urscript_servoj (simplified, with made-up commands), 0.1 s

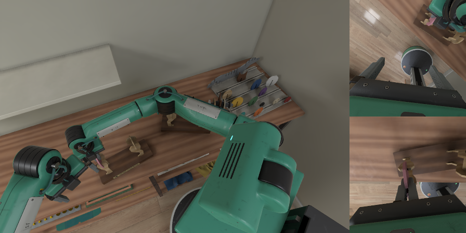R joints 90 -7 -89 62 -91 89 89, 621 165 192, 2 3 -100, -34 -94 -3, 5. L joints 118 54 -92 115 -66 102 -118, 477 254 380, -1 0 -100, 0 -100 0, 110. Torso joints 632. Base. Camera 122 159 994, 37 -41 -83, -78 -62 -4
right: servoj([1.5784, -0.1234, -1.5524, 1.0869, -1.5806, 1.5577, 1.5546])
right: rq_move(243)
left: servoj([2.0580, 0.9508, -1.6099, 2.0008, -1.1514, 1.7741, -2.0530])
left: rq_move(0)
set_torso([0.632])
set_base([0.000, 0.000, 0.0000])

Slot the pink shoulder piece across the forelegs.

right: servoj([1.5534, -0.1381, -1.5761, 1.0592, -1.5900, 1.5531, 1.5421])
right: rq_move(255)
left: servoj([2.0582, 0.9492, -1.6098, 1.9985, -1.1510, 1.7747, -2.0537])
set_base([0.000, 0.000, 0.0005])
